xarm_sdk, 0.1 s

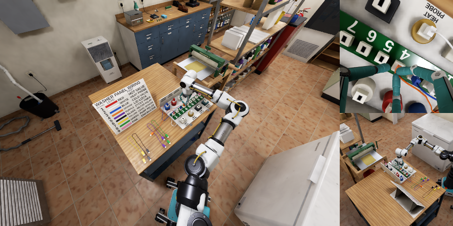R 259 -744 76, 2 1 -100, 50 86 2, 9, tips 0 -20 199, 5 4 198, -6 4 198. Base. Head -71 56. Camera 178 -73 901, 18 -53 -83, -95 -32 0
arm.set_servo_cartesian([259.2, -744.3, 76.2, 179.0, 0.4, 149.9])
arm.set_gripper_position(46)
arm.move_thumb(0.0, -20.0, 199.2)
arm.move_index(4.6, 3.6, 198.3)
arm.move_middle(-6.4, 3.9, 198.4)
base.move(0.0, 0.0, 0.0)
head.move(-71.4, 55.8)

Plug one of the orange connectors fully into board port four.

arm.set_servo_cartesian([258.8, -744.3, 72.2, 179.0, 0.0, 149.9])
arm.set_gripper_position(60)
arm.move_thumb(0.0, -20.0, 199.7)
arm.move_index(8.1, 4.6, 200.3)
arm.move_middle(-7.8, 5.6, 200.5)
base.move(0.0, -0.3, 0.0)
